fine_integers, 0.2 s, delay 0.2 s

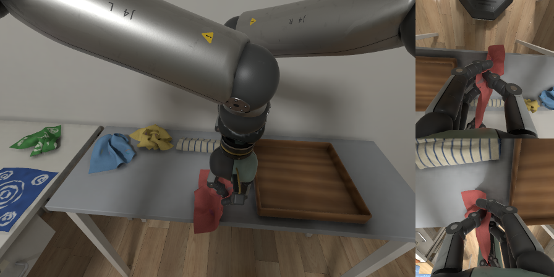R 601 -20 155, -3 3 -100, -1 -100 -3, 0, tips 0 -6 144, 23 -6 143, 0 9 148, -23 -6 144. L 414 -12 151, 4 5 -100, 0 100 5, 0, tips 0 4 145, 23 5 143, 0 -11 150, -23 5 144. Base. Camera 139 8 551, 75 7 -65, 9 -100 0
60086,-2043,15535,-31104,176,525,0,0,-579,14408,2303,-605,14346,0,896,14845,-2303,-585,14369,41363,-1226,15092,-21,31045,791,0,0,441,14499,2303,506,14338,0,-1126,14953,-2303,500,14417,0,0,0

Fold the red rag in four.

60102,-4784,13049,-31391,185,508,0,0,440,13909,2303,-635,14328,0,-331,14350,-2303,-688,14314,41423,-3911,12595,60,31036,272,0,0,-844,13833,2303,534,14322,0,406,14358,-2303,670,14326,-3,4,-3
